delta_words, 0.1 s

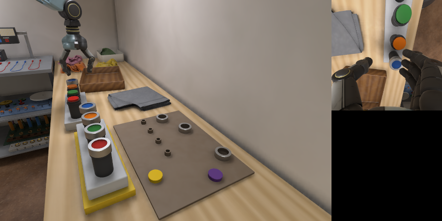R -455 271 972, -4 100 -1, -90 -4 -42, 80, tips 0 -52 176, 30 50 178, 0 52 178, -30 50 178. Camera 1279, 1 46 89, 100 -2 0

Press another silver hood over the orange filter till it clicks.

R right 53 down 3 near 21 tipright 1 close 1t500499500i500500500m500499500r500500500
